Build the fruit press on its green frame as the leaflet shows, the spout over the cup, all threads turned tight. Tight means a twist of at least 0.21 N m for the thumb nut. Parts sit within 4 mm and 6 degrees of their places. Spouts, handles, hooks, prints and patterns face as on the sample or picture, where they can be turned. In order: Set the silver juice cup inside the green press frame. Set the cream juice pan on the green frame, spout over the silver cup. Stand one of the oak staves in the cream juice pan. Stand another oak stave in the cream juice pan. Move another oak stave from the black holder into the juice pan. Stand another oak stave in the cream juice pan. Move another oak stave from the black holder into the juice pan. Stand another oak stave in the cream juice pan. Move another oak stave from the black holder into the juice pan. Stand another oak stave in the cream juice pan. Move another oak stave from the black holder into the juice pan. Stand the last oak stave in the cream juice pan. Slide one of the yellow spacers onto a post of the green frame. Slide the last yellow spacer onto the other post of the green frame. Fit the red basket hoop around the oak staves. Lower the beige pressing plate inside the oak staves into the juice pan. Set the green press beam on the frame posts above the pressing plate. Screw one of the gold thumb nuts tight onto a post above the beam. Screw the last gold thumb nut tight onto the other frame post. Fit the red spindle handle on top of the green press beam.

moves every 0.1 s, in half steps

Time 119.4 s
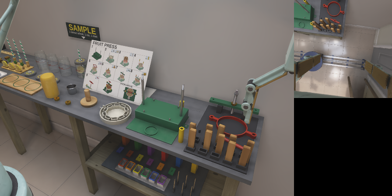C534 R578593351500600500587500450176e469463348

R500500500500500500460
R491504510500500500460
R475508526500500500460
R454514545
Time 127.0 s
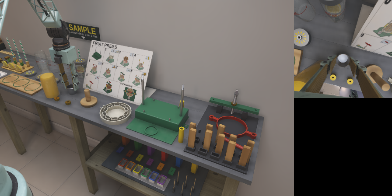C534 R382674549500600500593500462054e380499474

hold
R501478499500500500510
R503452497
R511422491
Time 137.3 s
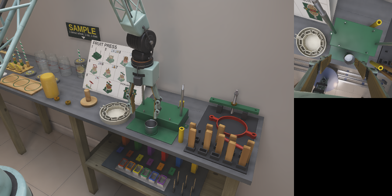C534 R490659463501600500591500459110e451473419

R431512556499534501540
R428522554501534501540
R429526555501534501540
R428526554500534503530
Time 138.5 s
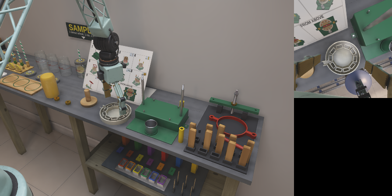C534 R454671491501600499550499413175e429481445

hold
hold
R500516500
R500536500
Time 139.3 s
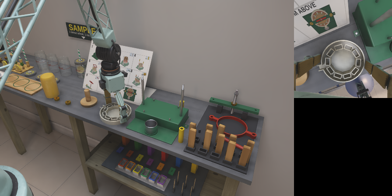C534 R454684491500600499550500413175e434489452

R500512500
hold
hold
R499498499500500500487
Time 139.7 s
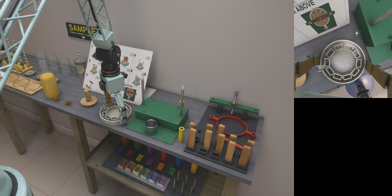C534 R454685491500600500550500413175e434490453

R500500500
hold
hold
hold
hold
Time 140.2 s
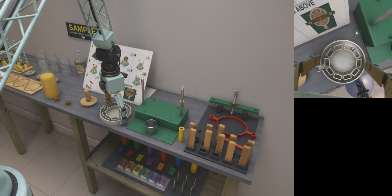C534 R454685491500600500550500413165e434490453

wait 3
R500500500500500500497
R500500500500500500497
R500500500500500500497
R500500500500500500497
R500496500
R500478500
R500452500
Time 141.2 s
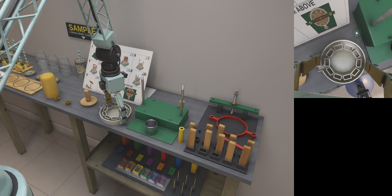C534 R454683491500600500550500413165e434489452

R500420500
R500398500
R500386500
R500386500
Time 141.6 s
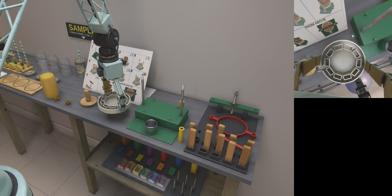C534 R454663491500600500550500413165e427476440

R501390501
R503390500500498500500
R514390499500490500500
R525394496499480501500
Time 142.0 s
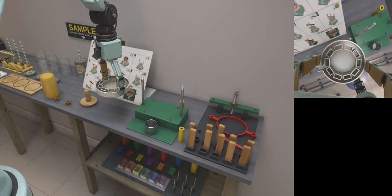C534 R455640491501600500553500415165e420463425

R535414494499472501500
R542432495500466500500
R546450493500464500500
R548462492500464500500
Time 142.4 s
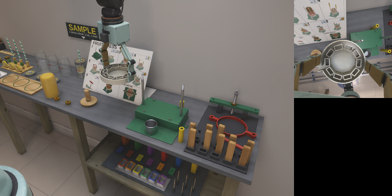C534 R463624489500600500572500431165e420458416

R546474493500464500500
R546478493499464499500
R546482493500464497500
R546484493501464499500
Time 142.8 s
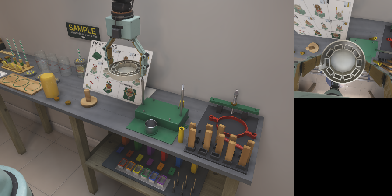C534 R474620488499600500589501454165e424458413

R545486492501464499500
R546486493499464499500
R545486492499464499500
R546486493500466497500
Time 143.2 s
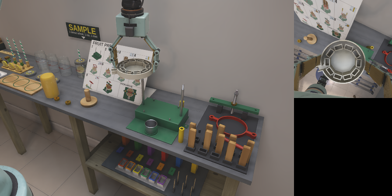C534 R484617486499600500598501481165e429459412

R545486492501466499500
R544486493501464499500
R548488492500464497500
R545490492499464499500
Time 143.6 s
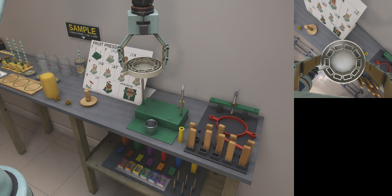C534 R494615484499600500600501509165e434460411

R545494492499464499500
R546500493501466499500
R545506492501464499500
R545514492500464497500
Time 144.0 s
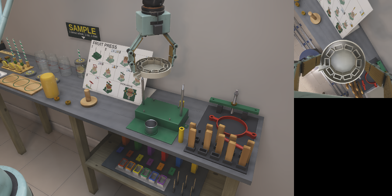C534 R504615483499600500593501537165e439463411

R545536492500466497500
R542556495501468499500
R531580495501476499500
R515596498500488497500
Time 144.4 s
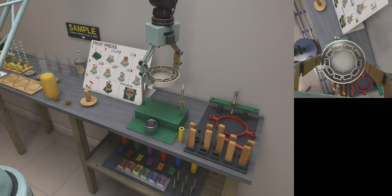C534 R513628481499600500581501558165e449469416

R504604498500496497500
R500604500
R499602499
R497594500
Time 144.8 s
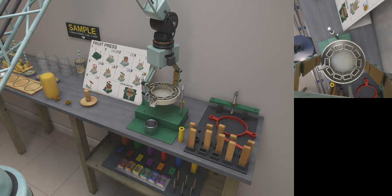C534 R513651481500600500580500560165e457480424

R497572500
R497546500
R497522500
R499512499
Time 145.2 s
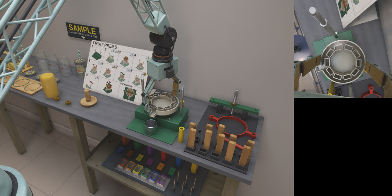C534 R513664481500600500580500560165e462487429

hold
hold
hold
hold
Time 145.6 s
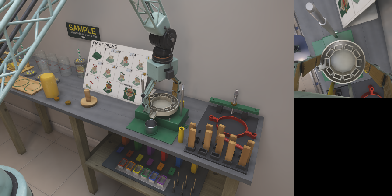C534 R513664481500600500580500560165e462487429

R497506500
R497514500
R499518499
R501514499
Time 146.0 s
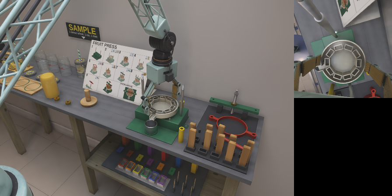C534 R513668481500600500580500560165e463489431

R500514500
R500514500
hold
R500498500
hold
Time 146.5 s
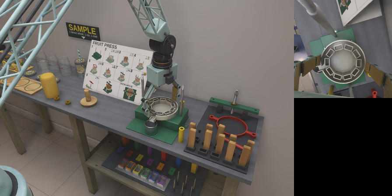C534 R513670481500600500580500560165e464490432

hold
R500502500500500500511
hold
hold
hold
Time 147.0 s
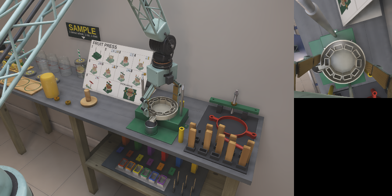C534 R513671481500600500580500560176e464491432

hold
hold
R500478500
R500452500500500500460
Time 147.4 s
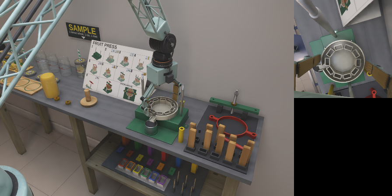C534 R513668481500600500580500560176e464490431

R499422499500502500460
R500406500500502500460
R500396500499500501500
R500392500499498501460
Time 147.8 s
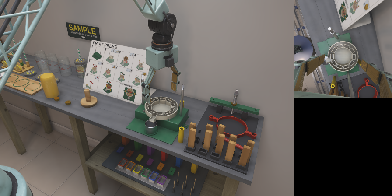C534 R513647481501600501581499559145e456479423

R503394500499500501460
R505392497499502501460
R518398486499508501460
R532408470499514501460
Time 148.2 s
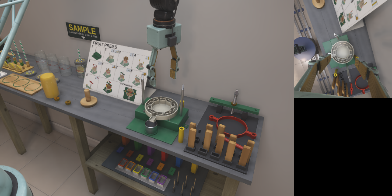C534 R515624479501600501583499556099e448468414

R552436450499522501460
R572468438499530501460
R580498429499534501460
R582514426499534501471
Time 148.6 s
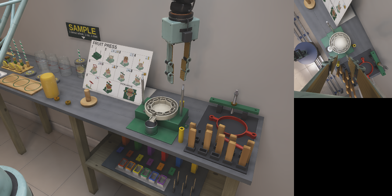C534 R530618465500600501593500536041e452466405

R579524426497534500500
R578528428499534499500
R578526428497534497500
R578526428497534497500
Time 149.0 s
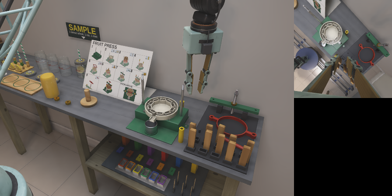C534 R547623450499600501599501512034e464471399

R578526428497534497500
R579526426498534496500
R580526429498534496500
R578526428497534497500
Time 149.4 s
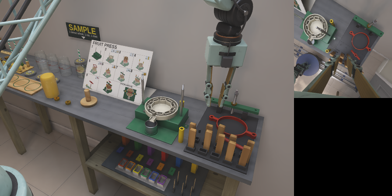C534 R564629434499600501599501485034e476477393

R579526426497534497500
R578526428500534497500
R578524428500534497500
R577526429498534496500
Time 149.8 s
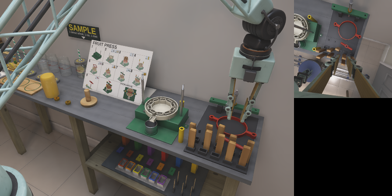C534 R581634418498600501592502460034e488484385

R574530432498532496500
R566534438498528496500
R544538459498518496500
R520538483497508497500
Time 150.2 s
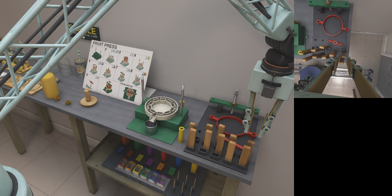C534 R593641407498600501583502445034e498493379

R505522497
hold
hold
hold
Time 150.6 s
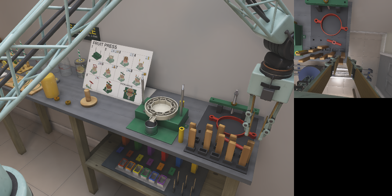C534 R593643407499600500583500445034e499494380

R499516501
R499532501
R501544501
R501544501
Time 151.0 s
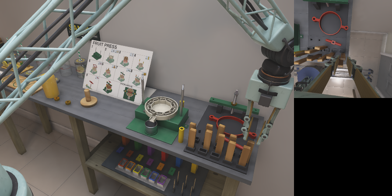C534 R593650407499600500583500445034e501497380

R500536500501498499500
R500524500
R499508499
hold
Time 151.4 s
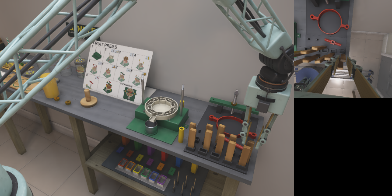C534 R593655407500600500584500445034e503499381

hold
hold
R501500501500500500487
hold
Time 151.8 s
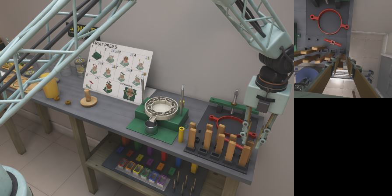C534 R593654407500600500584500445027e503499381

hold
hold
hold
R500500500500500500495
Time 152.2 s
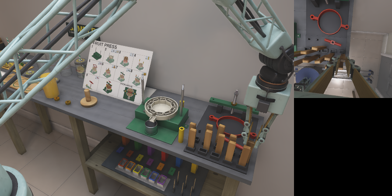C534 R593654407500600500584500445023e503499381

hold
hold
R500478500
R500452500
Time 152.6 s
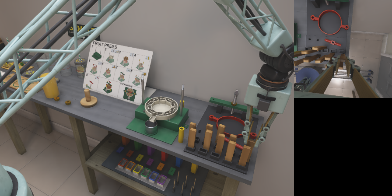C534 R593651407500600500584500445023e502498381

R499422499
R499408501499502501500
R491398508499504501500
R481398515499508501500
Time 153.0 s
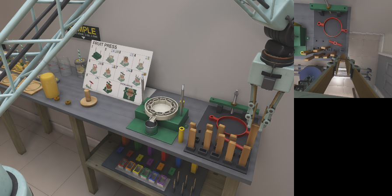C534 R592631408501600500582499443023e494489379

R464412532500516503500
R446430548500526503500
R431456562499532501500
R423476568499534501500
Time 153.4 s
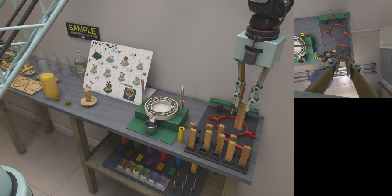C534 R580617419501600500569499428023e482479382

R422494570500536503500
R422502570502536504500
R420504571502536504500
R419504570502536504500
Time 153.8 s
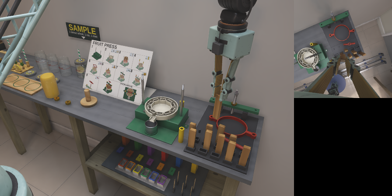C534 R562618434501600499547499412023e472473389

R419504570501538501500
R420502568501538501500
R422502570503536503500
R422502570503536503500
